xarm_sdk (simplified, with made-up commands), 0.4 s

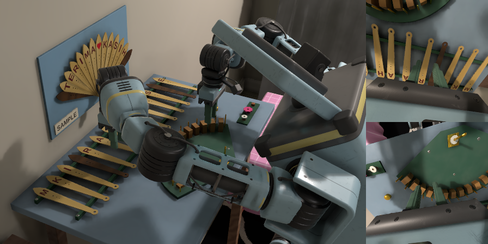R 449 -98 895, 0 0 -100, 0 100 0, 30. L 645 144 893, 0 -1 -100, 0 100 -1, 30. Base. Camera 45 1042 1700, 33 -75 -57, -91 -42 3
right.set_servo_cartesian([449.3, -97.7, 895.0, 179.8, 0.0, -179.9])
right.set_gripper_position(234)
left.set_servo_cartesian([645.1, 144.0, 893.3, -179.2, -0.2, 180.0])
left.set_gripper_position(228)
base.move(0.0, 0.0, 0.0)

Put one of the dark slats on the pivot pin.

right.set_servo_cartesian([519.6, -173.1, 895.2, 180.0, 0.2, -180.0])
left.set_servo_cartesian([645.3, 144.0, 893.4, -179.3, -0.2, 180.0])
base.move(0.1, -0.1, 0.0)
